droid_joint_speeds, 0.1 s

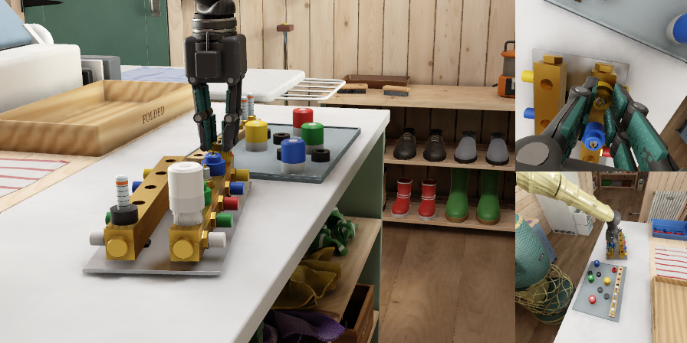R joints 147 -9 28 97 -10 -50 129, 697 101 91, -1 1 -100, -100 7 1, 20. Torso joints 502. Camera 471 1144 350, 15 -95 -28, -99 -15 -2

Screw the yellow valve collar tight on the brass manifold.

[-0.01, 0.01, 0.01, -0.01, 0.02, -0.02, 0.00, 0.73, 0.000]
